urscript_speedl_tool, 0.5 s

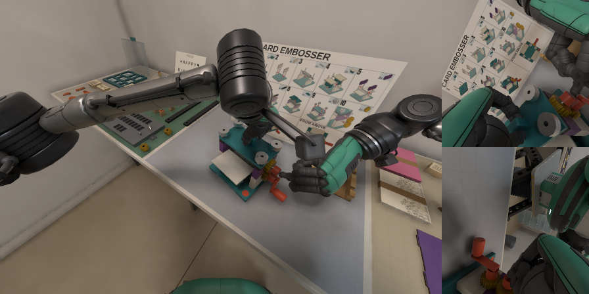R 144 285 186, -73 55 40, -34 21 -92, 0, tips 21 44 80, 18 46 124, 6 44 74, -10 40 66, -22 39 60. L 73 250 267, -19 96 23, -74 2 -68, 10, tips 15 -34 123, 23 -58 123, 10 -58 125, -10 -42 56, -22 -42 51. Base. Head 0 32. Camera 386, 0 72 69, 100 0 0

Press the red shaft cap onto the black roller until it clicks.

speedl(in_tool([-0.010, -0.009, 0.016, 0.00, 0.00, 0.00]), a=5) # right
rq_move(255) # right
set_thumb([0.000, 0.000, 0.000]) # right
set_index([0.000, 0.000, 0.000]) # right
set_middle([0.000, 0.000, 0.000]) # right
set_ring([0.000, 0.000, 0.000]) # right
set_little([0.000, 0.000, 0.000]) # right
speedl(in_tool([0.000, 0.000, 0.000, 0.00, 0.00, 0.00]), a=5) # left
rq_move(255) # left
set_thumb([0.000, 0.000, 0.000]) # left
set_index([0.000, 0.000, 0.000]) # left
set_middle([0.000, 0.000, 0.000]) # left
set_ring([0.000, 0.000, 0.000]) # left
set_little([0.000, 0.000, 0.000]) # left
set_base([0.000, 0.000, 0.000])
set_head([0.00, 0.00])
